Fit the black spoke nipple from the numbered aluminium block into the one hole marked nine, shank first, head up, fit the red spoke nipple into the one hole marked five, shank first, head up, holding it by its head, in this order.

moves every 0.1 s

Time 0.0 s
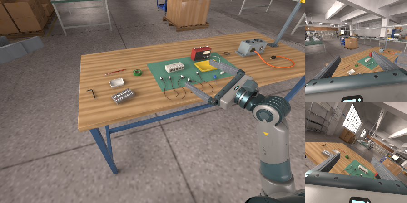C545 R543584375443507582573461555128e603647274 L415539342538507592592487463128e333574232

R501499499 L501499499
L503503503499500500500
L506509508497499501500
L510519518495497502500
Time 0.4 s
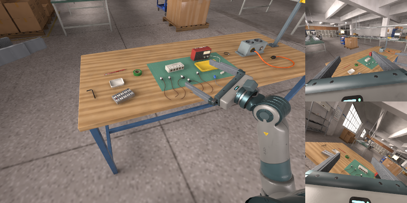C545 R543584375443507581573461555128e603647274 L416540344538509592592486464128e333575234

L515529527492496503500
L520537536490495504500
L524543542488494505500
L526546545487494505500
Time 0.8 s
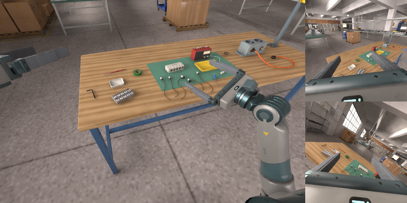C545 R543584375443507582573461555128e603647274 L422552355532520593594487470128e338581250

L527548547487493505500
L528549547487493506500e539520568
L528549548486493506500e541518565
L528549548486493506500e543515561
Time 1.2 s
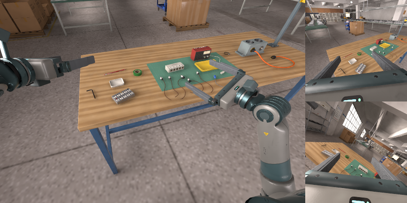C545 R543584375443507582573461555128e603647273 L430567370524535591597488479128e349587271

L527548548486493505500e544512556
L527548547486494505500e545510552
L526548547485494505494
L526548547484495505500
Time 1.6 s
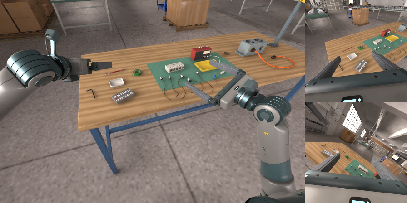C545 R543584375443507582573461555128e603647273 L438582386516550585599491487122e362590288

L526549548484495504489
L526549547483496504500
L525549547483496504494
L524549546483496504500
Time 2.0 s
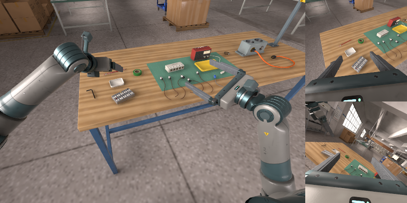C545 R543584375443507582574461555128e603647273 L446598401510565575600494493111e377590301

L523550545483496504495
L523552544483496503500
L522552543483496503494
L519551538484496503500
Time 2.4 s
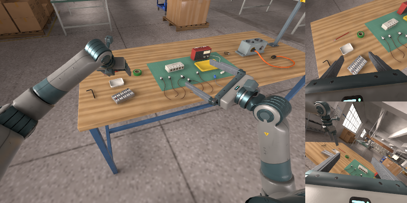C545 R543584374443507582574461555128e603647273 L454614415504579562600497498100e393587312

L516548532486496503500
L511541524489497503500
L506533515492498502500
L502521508495498501500
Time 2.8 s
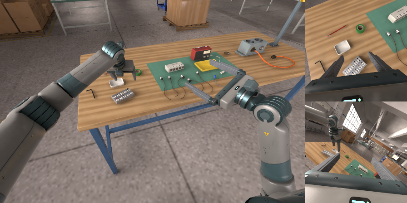C545 R543584374443507582574461555128e603647273 L457627423499586551600500501100e409585319

L499511504
L499504501
hold
hold
hold
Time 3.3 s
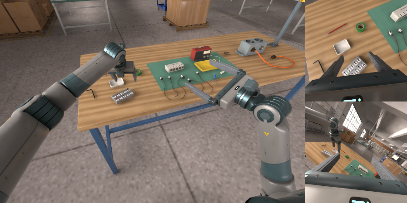C545 R543584374442507581573461555128e603647273 L457629423499587550600500502100e411585320

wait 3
L498498498
hold
hold
L499498498
hold
hold
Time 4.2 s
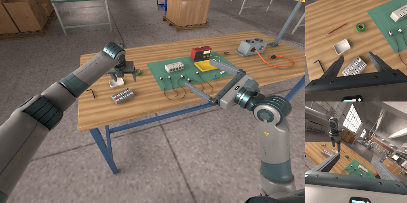C545 R543584374442507581573461555128e603647273 L457629423499586550600500502100e411585319

L501514500500500500460
L502528502500500500460
L502536502500500500460
R499499499 L501534501500500500460
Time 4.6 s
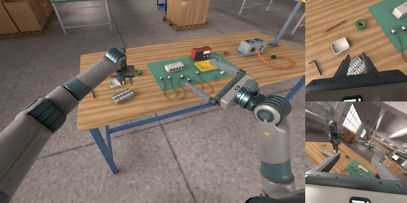C545 R543584374443507581573461555128e603647273 L458637424499587550600500502033e413588319

L500524500500500500465
L500515499
hold
hold
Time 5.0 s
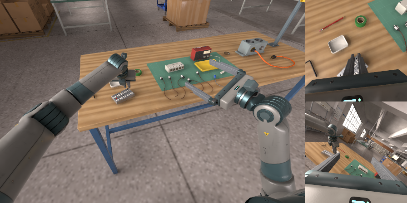C545 R543584374442507581573461555128e603647273 L458642424499587550600500502013e414591318

hold
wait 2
L499502499
L499505498
L499506498
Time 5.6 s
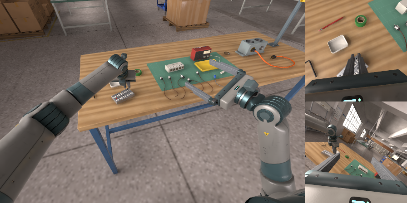C545 R543584374442507581573461555128e603647273 L458643424499587550600500502013e414591318

L499505499
hold
L499501499
hold
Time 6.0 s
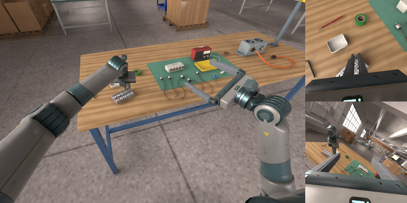C545 R543584374442507581573461555128e603647273 L458645424499587550600500502013e414592318

L499499498500500500487
hold
hold
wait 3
L499496499
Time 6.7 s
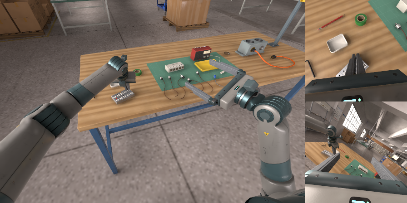C545 R543584374442507581573461555128e603647273 L458645424499587550600500502005e414592318

L499492499
L499488499
L500485496
L500485484
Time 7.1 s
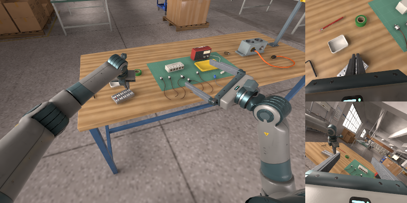C545 R543584374442507581573461555128e603647273 L458642424499587550600500502005e414591318

L501487472e482509491
L500495468
L500503472
L500509482
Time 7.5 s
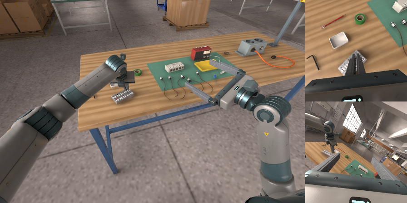C545 R543584374442507581573461555128e603647273 L458640417499586550600500502005e408594315

L500510491
L500506496
hold
hold
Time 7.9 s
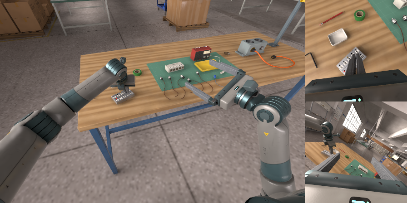C545 R543584374442507581573461555128e603647273 L458643414499587550600500502005e407596314

hold
L499500499
L499501499
L499502499
L499502498
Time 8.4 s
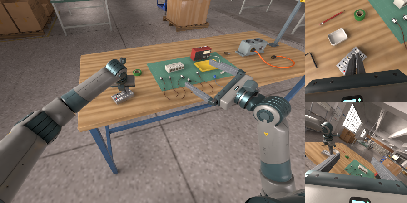C545 R543584374442507581573461555128e603647273 L458644414499587550600500502005e407597314

L499502498
L500502499
L500503499
L500504499
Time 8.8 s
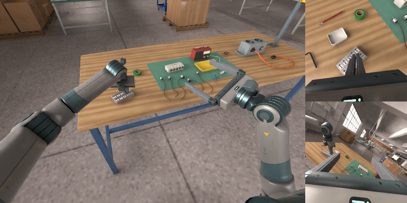C545 R543584374442507581573461555128e603647273 L458644414499587550600500502005e407597314

L500505499
hold
L499499499
hold
hold
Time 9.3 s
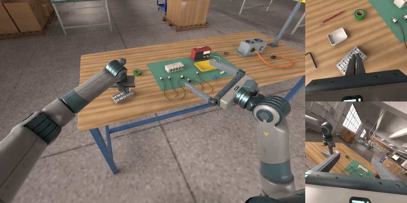C545 R543584375442507581573461555128e603647273 L458644414499587550600500502005e407597314

hold
hold
L500499499
hold
L500498499
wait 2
L499499499
L499500499
